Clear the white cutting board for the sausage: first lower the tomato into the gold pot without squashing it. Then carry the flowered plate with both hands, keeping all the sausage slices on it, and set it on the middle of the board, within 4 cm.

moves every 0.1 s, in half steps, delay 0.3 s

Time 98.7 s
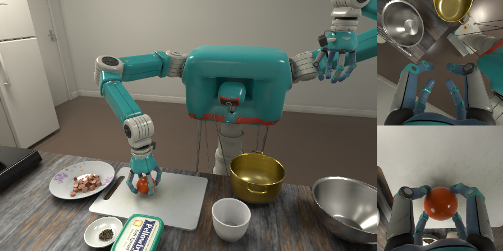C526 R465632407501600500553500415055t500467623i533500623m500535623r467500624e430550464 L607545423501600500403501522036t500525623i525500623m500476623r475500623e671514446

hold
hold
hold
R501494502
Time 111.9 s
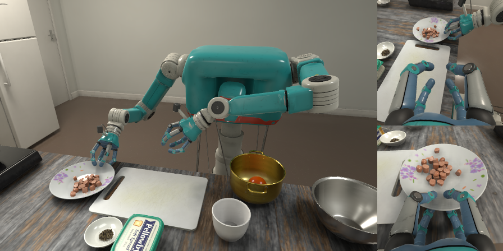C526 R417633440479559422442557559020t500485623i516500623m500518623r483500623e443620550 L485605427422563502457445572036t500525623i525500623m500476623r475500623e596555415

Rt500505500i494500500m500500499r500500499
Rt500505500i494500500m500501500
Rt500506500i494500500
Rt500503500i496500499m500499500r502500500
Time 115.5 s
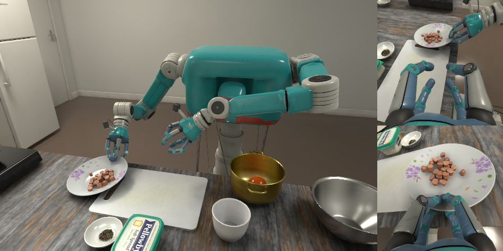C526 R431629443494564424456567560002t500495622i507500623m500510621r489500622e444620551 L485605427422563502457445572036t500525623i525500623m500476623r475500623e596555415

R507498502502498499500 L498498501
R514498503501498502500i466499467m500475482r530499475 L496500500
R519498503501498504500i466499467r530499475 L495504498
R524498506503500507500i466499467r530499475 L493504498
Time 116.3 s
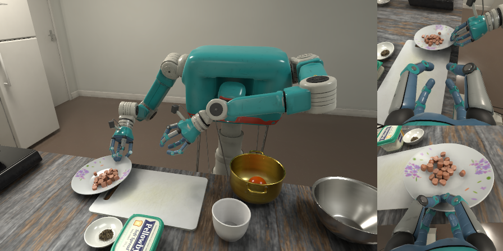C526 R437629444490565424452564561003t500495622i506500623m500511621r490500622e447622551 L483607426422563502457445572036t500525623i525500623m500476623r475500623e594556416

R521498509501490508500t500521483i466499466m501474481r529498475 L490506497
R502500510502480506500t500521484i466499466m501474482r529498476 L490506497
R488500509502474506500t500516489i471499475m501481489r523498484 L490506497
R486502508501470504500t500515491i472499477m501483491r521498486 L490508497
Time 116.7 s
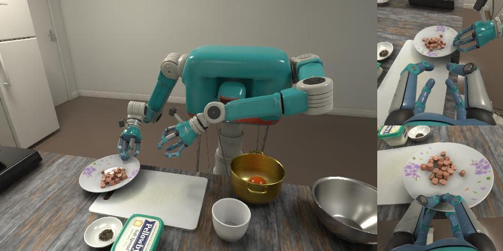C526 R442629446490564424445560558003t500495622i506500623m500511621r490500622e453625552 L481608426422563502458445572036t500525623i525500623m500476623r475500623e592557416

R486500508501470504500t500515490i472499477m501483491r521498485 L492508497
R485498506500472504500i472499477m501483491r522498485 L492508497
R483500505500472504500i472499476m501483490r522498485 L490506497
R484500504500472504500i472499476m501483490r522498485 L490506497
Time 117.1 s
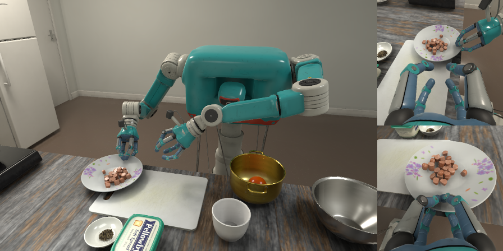C526 R439630447504565424431557545004t500495622i506500623m500511622r490500622e444618556 L479611425422563502458445572036t500525623i525500623m500476623r475500623e590558417

R484500502501470502500t500516488i471499474m501481488r523498483 L492506497500502500500
R484500502501470502500t500519487i468499471m501478486r526498480 L493506498
R485498500501472502500t500520485i466499467m501475483r529498477 L493504498
R487500499500472500500t500521484i465499465m501474482r530498476 L493504498
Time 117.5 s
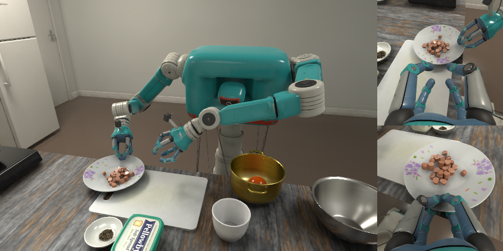C526 R436631448518564426422556529004t500494622i506500623m500512622r490500622e435610558 L477613424422563502458445572036t500525623i525500623m500476623r475500623e588559418

R486500497500472500500i465499465m501474482r530498476 L492504497
R485500495500472500500i465499465m501474482r529498476 L493504498
R487498494500474500500i465499465m501474482r529498476 L495504498
R490496495500474500500i465499465m501474482r529498476 L495504498
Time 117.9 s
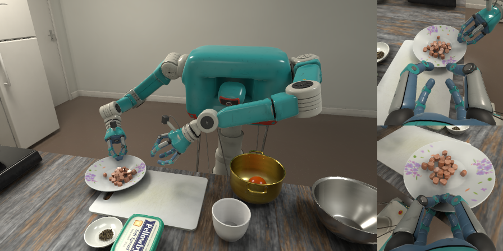C526 R433631447531564430418556514004t500495622i506500622m500511622r490500622e429605556 L475614423422563503458445572036t500525623i525500623m500476623r475500623e586560419

R490498495501476502500i465499465m501474482r529498476 L495504498
R491498495501478502500i465499464m501474482r529498476 L496504500
R491498495500480500500i465499464m501474482r529498476 L496502500
R491498495500482500500i465499464m501474482r529498476 L495502498
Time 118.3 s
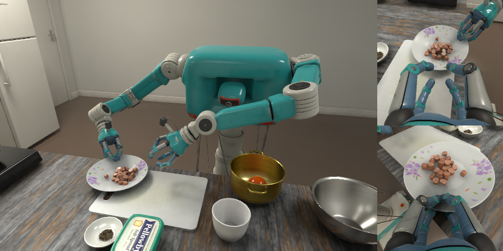C526 R431631446544563436417556498003t500495622i506500622m500511622r490500622e425603550 L474615422422563503458445572036t500525623i525500623m500476623r475500623e585561420

R493498494501484502500i465499464m501475482r529498476 L495502498
R496498495501484502500i465499464m501475483r529498476 L496502500
R496498495500486500500i465499464m501475483r529498476 L496502500
R496498495500488500500i465499464m501475483r529498476 L496502500
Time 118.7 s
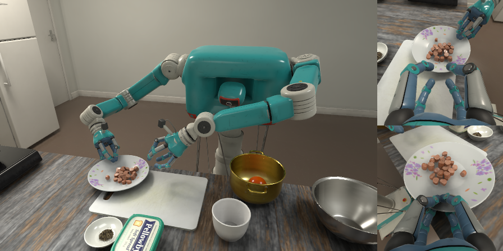C526 R429631445553563443419556486003t500495622i506500622m500511622r490500622e423603544 L473617422422563503458445572036t500525623i525500623m500476623r475500623e584563420

R497496497500490500500i465499464m501475483r529498476
Ri465499464m501475483r529498476
R501498502501498502500i465499463m501475483r529498476
Ri465499463m501475483r529498476
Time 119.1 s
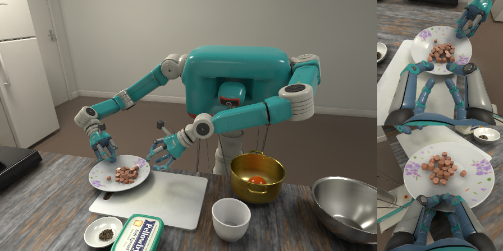C526 R428631444558562447421557479003t500495622i506500622m500511622r490500622e421602540 L472617422422563503458445572036t500525623i525500623m500476623r475500623e583563421

Ri465499463m501475483r529498476
Ri465499463m501475483r529498476
Ri465499463m501475483r529498476
R501498502i465499463m502475483r529498476
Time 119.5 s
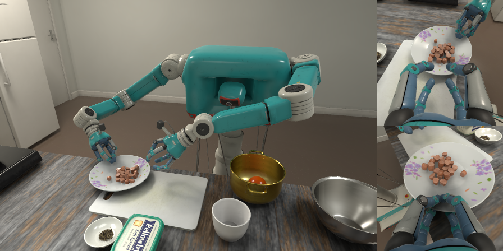C526 R428631444558562447420557479003t500495622i506500622m500511622r490500622e421602540 L472617422422563503458445572036t500525623i525500623m500476623r475500623e583563421

Ri465498463m502475483r529498476
Ri465498463m502475483r529498476
R501498502t501521484i465498462m502475483r529498476
Rt501521484i465498462m502475483r529498476
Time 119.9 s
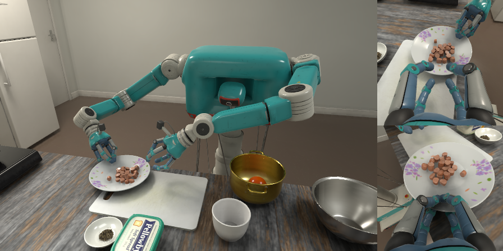C526 R428631444558562447420557479003t500495622i506500622m500511622r490500622e421602540 L472617422422563503458445572036t500525623i525500623m500476623r475500623e583563421

R501498502500500500500t500516489i470499474m501480488r523498483 L501498502
Rt500506497i488499493m501493497r509499496 L498506501
R501496502t500499500i501500500m500501500r499500500 L496516501499498498500
Rt500498500i502500500m500502500r498500500 L496520501
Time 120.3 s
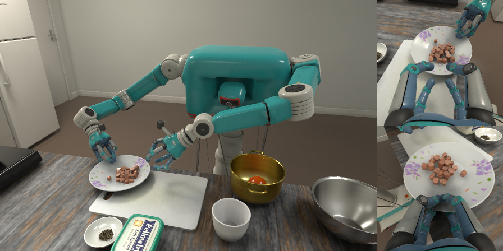C526 R428631444558562447421557479003t500495622i506500622m500511622r490500622e421603540 L472617422422563503458445572036t500525623i525500623m500476623r475500623e583563421

Rt500497499i503500499m500503499r497500499 L497520499500498500500
Rt500496499i504500499m500504499r496500499 L496522500500496500500
Rt500485500i514500500m500513500r487500500 L496522500
Rt500483501i515500501m500517501r483500501 L496520501
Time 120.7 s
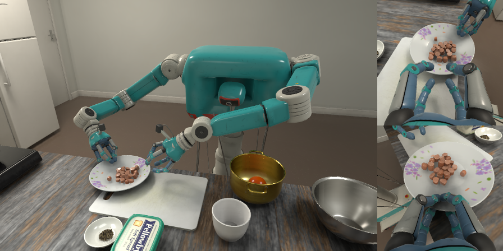C526 R428631444558562447420557480009t500492622i509500623m500514622r487500622e421603540 L471622422422563502457445572036t500525623i525500623m500476623r475500623e582566422

R498498501498498501500t500488501m500513501r488500501 L498520501500498500500
R486498503496492501500m500503501r497500501 L496522501
R475496501496484501500m500497500 L496522501
R467496487498474501500 L494518500
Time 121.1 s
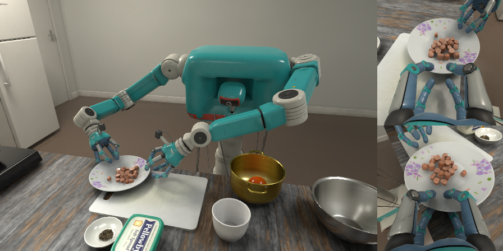C526 R428631444559562448421556478040t500475623i523500623m500529623r473500623e421602540 L470628421423563500455445571036t500525623i525500623m500476623r475500623e580569424

R467498472498468501500m500497500 L490512502
R468500463497466499500 L486506501
R473498459499466498500 L486502501
R482496460499468498500 L488500503
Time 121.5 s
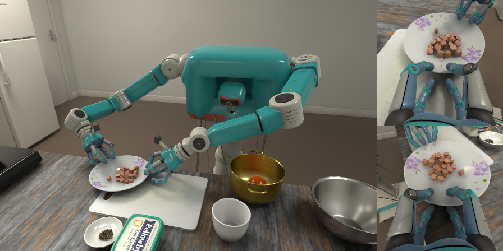C526 R422631441567561457425556464037t500475623i524500623m500526623r475500623e418600529 L469631422423563500455445571036t500525623i525500623m500476623r475500623e578573426

R490498463500472500500 L488500503
R502500471500480500500 L490498502
R507498480500488500500 L493496503
R506498489500494500500
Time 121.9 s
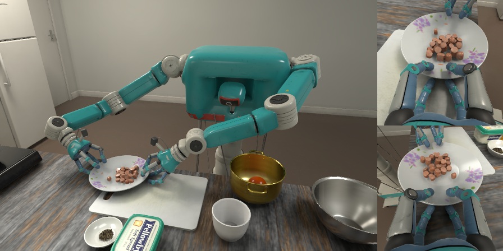C526 R417631433576559474438557446037t500475623i524500623m500525623r475500623e417595507 L466632422423563500455445571036t500525623i525500623m500476623r475500623e575574429

hold
hold
hold
Rt500505500i495500500m500495500r505500500 L500498500t500496500i495500500m500505500r505500500
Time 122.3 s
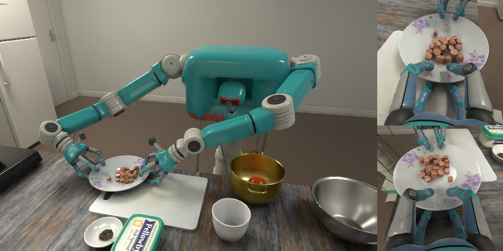C526 R418631430578559479441557443037t500475623i524500623m500525623r475500623e418594500 L465632422423563500455445571036t500525623i525500623m500476623r475500623e574574429

hold
Rt500505500i495500500m500495500r505500500 Lt500496500i495500500m500505500r505500500
Rt500505500i495500500m500495500r506500500 Lt500496500i495500500m500506500r505500500
Rt500505500i495500500m500495500r506500500 Lt500496500i495500500m500505500r505500500
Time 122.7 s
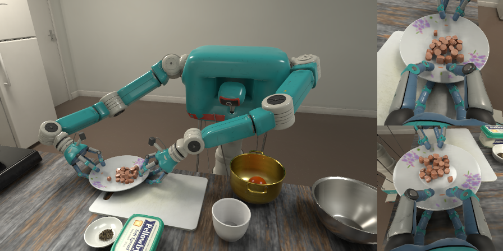C526 R418631430578559479441557443030t500478623i522500623m500522623r478500623e418594500 L465632422423563500455445571030t500522623i522500623m500478623r478500623e574575429

Rt500505500i495500500m500495500r506500500 Lt500496500i495500500m500506500r505500500
Rt500505500i494500500m500495500r506500500 Lt500496501i495500500m500506500r505500500
Rt500505500i494500500m500495500r506500500 Lt500496501i495500500m500506500r505500500
Rt500505500i494500500m500495500r506500500 Lt500495500i495500500m500506500r505500500
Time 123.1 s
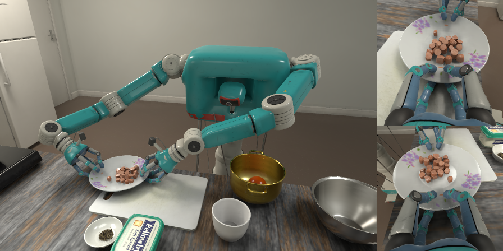C526 R418631430578559479441557443019t500484623i516500623m500517623r484500624e418594500 L465632422423563500455445571020t500518623i517500623m500484624r483500623e574575429

Rt500505500i494500500m500494500r501500499 Lt500494500i494500500m500506500r506500500
Rt500505500i494500500m500494500r500500499 Lt500494500i499500500m500506500r506500500
Rt500505500i497500499m500498499 Lt500495499i500500499m500505499r506500499
Rt500504498i492500496m500492496r509500496 Lt500495497i491500496m500509495r508500496
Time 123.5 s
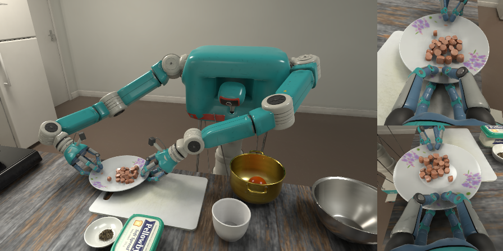C526 R418631430578559479441557443008t500490623i510500624m500512624r488500624e418594501 L465632422423563500455445571008t500512623i512500624m500490624r488500624e574575429

Rt500513491i479500485m500478485r523500486 Lt500486491i477500486m500522485r521500486
Rt500521483i469500474m500468474r533500475 Lt500479484i467500475m500532473r531500474
Ri469500474m500469475 Lt500477483i464500470m500534469r533500471
Rt500516489i473500480m500474481r526500482
Rt500518487i471500476m500471477r528500479 L501498504501498497500i465500472
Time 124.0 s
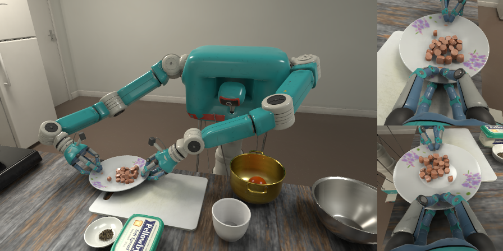C526 R418631430578559479441557443003t500493623i508500623m500509623r490500623e418594500 L464632422422563500455445571002t500508623i511500623m500493624r491500623e574575429

Rt500520485i468500473m500469474r531500476 Lt500479485
Rt500521484i466500470m500467472r532500474 Li465500471
Ri467500471
hold
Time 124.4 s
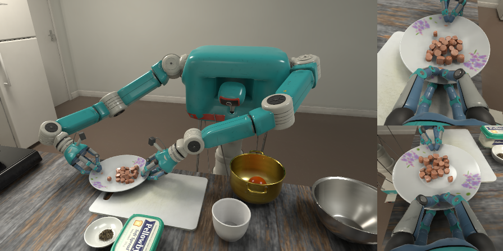C526 R418631430578559478441557443001t500494622i508500623m500509623r491500622e418594500 L464632422422563499455446571001t500507622i511500623m500493623r492500623e574574430

R501490502 L503492501
R501478502499500503500 L503480501499502498500
R506464500t500518486i469500474m500470476r529500478 L508464499497500499500
R513450495496500501500t500520485i468500472m500469474r530500476 L515448494
R526448485t500521484i467500470m500468472r531500474 L529448482500502500500
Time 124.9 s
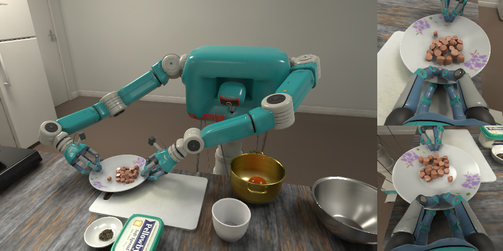C526 R418630430578559478441557443001t500494622i508500623m500509623r491500622e418594501 L464632422423563499455446571001t500507622i510500623m500493623r492500623e574573429

R546458475500502500500 L547460471499504498500t500485490i472499479m501528478r526499480
R561474470500504500500 L562474461499504498500t500484489i471499478m501529477r527499479
R570486466500506500500 L570486453500506500500t500482487i468499474m501532473r530499475
R571496468500506500500 L570496453500508500500t500480485i466499471m501534469r532499472
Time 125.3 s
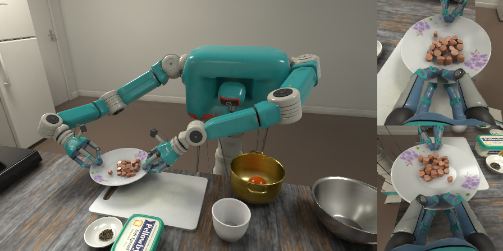C526 R423621427578559477441556442001t500494622i507500623m500509623r491500622e418594502 L469622419422563499456446572001t500507622i510500623m500493623r492500623e581566423

R565498468501506502500 L564498455499506498500i466499471m501534469r532499472
R554502474499504503500 L554504464499504498500i466499471m501534469r532499472
R545512478498504501500 L547512471i466499471m501534469r532499472
R536520482 L539518478499502498500
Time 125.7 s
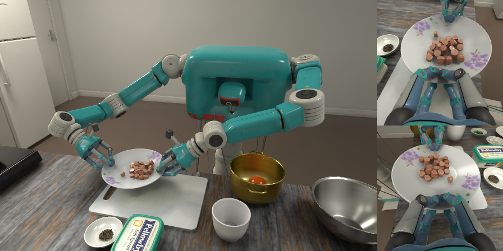C526 R439620419576559474438556445001t500494622i507500623m500509623r491500622e421598501 L485621408422563503459446574001t500507622i510500623m500493623r492500623e595568417

R525522486 L528520485
R514516492 L518516491i466499471m501534469r532499472
R506506498 L509506496i466499471m501534469r532499472
Lt501480486i466499471m501534469r532499472
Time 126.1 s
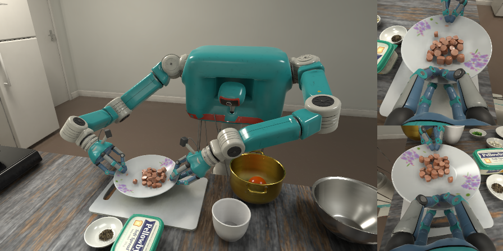C526 R447623414576559472437556446001t500494622i507500623m500509623r491500622e424602499 L492624403422563505461446574001t500507622i510500623m500493623r492500623e603572416

Li466499471m501534469r532499472
Rm501468472r531501475 Li466499470m501534468r532499472
R499500503 L501498502i466499470m501534468r532499472
R497504503 L501504502i466498470m501534468r532498472
R497508503 L501508502i466498470m501534468r532498472
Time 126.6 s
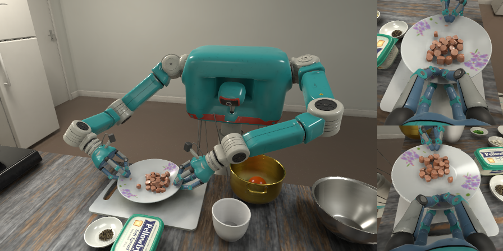C526 R449625413576559472437556446001t500494622i507500623m500509623r491500622e425602498 L494626402422563505461446574001t500507622i510500623m500493623r492500623e604573416

R499508503 L500508500i466498471m501534468r532498472
R499508503501500502500i466501469m501468472r530501475 L502506499i466498471m501534468r532498472
R499508503 L503506501t501481486i466498471m501534468r532498472
R499508503 L503508501501500497500t501481486i466498470m501534468r532498472
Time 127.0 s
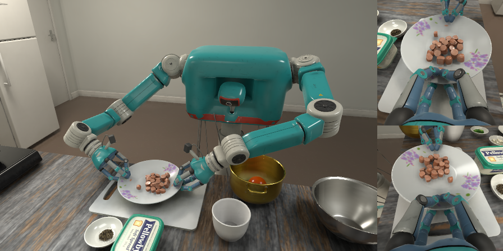C526 R449627413576559472437556446001t500494622i507500623m500509623r491500622e425603498 L494628402423563505461446574001t500507622i510500623m500493623r492500623e603575416

R499508503502500499500 L502508499t501481486i466498470m502534468r532498472
R499506503 L502508499i466498471m502534468r532498472
R498506501 L503508501502498499500i466498470m502534468r532498472
R499508503 L501508502t501481487i466498471m502534468r532498472
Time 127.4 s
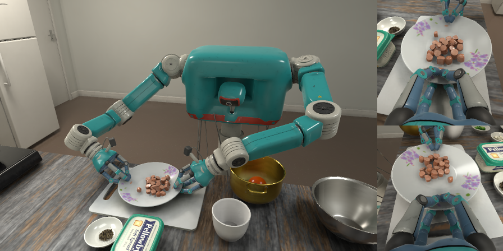C526 R449630414576559472437557447001t500494622i507500623m500509623r491500622e426604498 L494631402423563505461446574001t500507622i510500623m500493623r492500623e603577417

R499508503t501520484i466501469m501468472r530501475 L503508501t501481487i466498471m502534468r532498472
R501496502i466501469m501468472r530501475 L501496502t501481487i466498471m502534468r532498472
R498492501i466501469m501467471r531501475 L500494500501500497500t501481487i466498471m502534468r532498472
Ri466501469m501468472r530501476 Lt501481487i466498471m502534468r532498472
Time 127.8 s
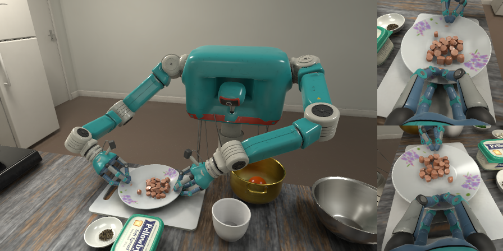C526 R449631414576558472437557447001t500494622i508500623m500509623r491500622e426604498 L494632402422562505461445574000t500507622i510500623m500493623r492500623e603579417

Ri466501469m501467472r530501476 Lt501481487i466498471m502535468r532498472
Rt501520485i466501469m501467472r530501476 Lt501481487i466498471m502535468r532498472
Rt501520485i466501469m501467472r530501476 Lt501481487i466498471m502535468r532498472
Rt501520485i466501469m501467472r530501476 L503496501t501481487i466498470m502535467r532498472
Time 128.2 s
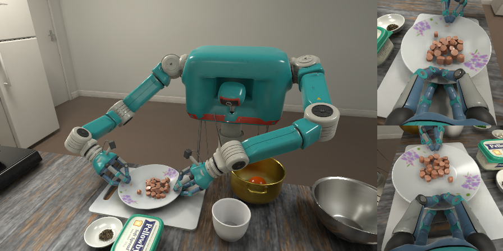C526 R448631413576559473437557447001t500494622i507500623m500509623r491500622e426604498 L494632402422563505461445574001t500507622i510500623m500493623r492500623e603578417

R499498503t501520485i466501469m502467472r530501476 L503500501t501481487i466498470m502535467r532498472
R499500503t501520485i466501469m502467472r530501476 Lt501482487i466498470m502535467r532498472
Rt501520485i466501469m502467472r530501476 L503500501t501482487i466498470m502535467r532497472
R499500503t501520485i466501469m502467472r530501476 Lt501482487i466497470m502535467r532497472
Rt501520485i466501469m502467472r530501476 Lt501482487i466497470m502535467r532497472
Rt501520485i466501469m502467472r530501476 Lt501482488i466497470m502535467r532497472
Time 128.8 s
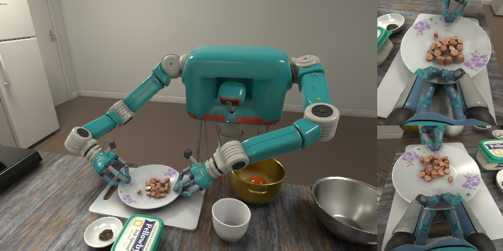C526 R448631413576558472437557447001t500494622i508500623m500509623r491500622e426604498 L494632402422563505461445574001t500507622i510500623m500493623r492500623e603578417

Rt501520485i466501469m502467472r530501476 L501496502500500500500t501482488i466497470m502535467r532497472
Rt501520485i466501469m502467472r530502476 Lt501482488i466497470m502535467r532497472
Rt501520485i466501469m502467472r530502476 Lt501482488i466497470m502535467r532497472
Ri466501469m502467472r530502476 Lt501482488i466497470m502535467r532497472
Rt501520485i466501468m502467471r530502476 L501496502500500500500t501482488i466497470m502535467r532497472
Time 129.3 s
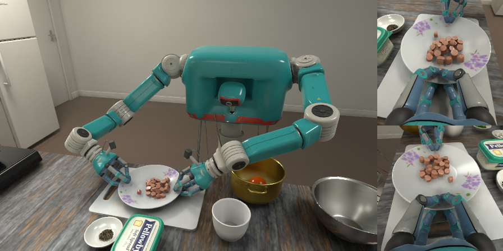C526 R448631413576558472437557447001t500494622i508500623m500509623r491500622e426604498 L494632402422562505462445574001t500507622i510500623m500493623r492500623e603579417

Rt501520485i466501468m502467471r530502476 Lt501482488i466497470m502535467r532497472
Rt501520485i466501468m502467471r530502476 Lt501482488i466497470m502535467r532497472
Rt501520485i466501468m502467471r530502476 Lt501482488i466497470m502535467r531497473
R501498502t501517488i469501474m502471477r527502480 L501498502t501484490i469498476m502531473r528498478
Rt500508495i485501491m501486492r512501493 L502498499501500497500t500493496i486499492m501515491r513499492
R501496502t500499500i501500500m500501500r499500500 L502500499502498495500t500501500i501500500m500499500r499500500
Rt500498500i503500500m500502500r498500500 L502498499502498495500t500502500i502500500m500498500r498500500
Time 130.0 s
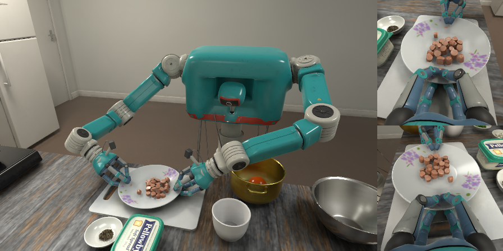C526 R448631414576558472437557447001t500494622i508500623m500509623r491500622e426604498 L494632402421562505462445574001t500507622i510500623m500493623r492500623e603579417

R500494500t500497500i504500500m500503500r498500500 Lt500503500i503500500m500498500r498500500
R500492500501500502500t500497499i504500499m500503499r497500499 L501492502t500503499i504500499m500497499r497500499
R501492502t500489500i512500499m500510499r490500499 Lt500511500i511500500m500487499r490500499
Rt500488501i512500500m500513499r487500499 Lt500512501i511500500m500484499r486500499
